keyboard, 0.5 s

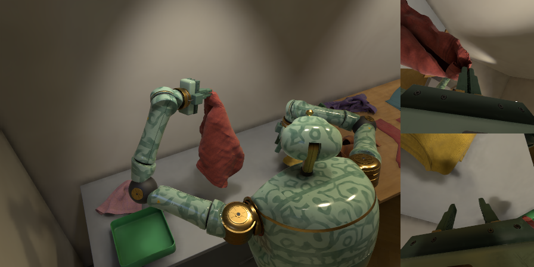R 303 982 1057, -29 96 -3, -20 -9 -98, 53. L -7 585 918, 64 32 70, 14 -94 31, 4. Base. Camera 1152, -4 64 77, 100 6 0

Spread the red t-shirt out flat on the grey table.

R> a7 f19 s10 k1 e3 j5 L> d20 s5 i3 e14 j2 x2
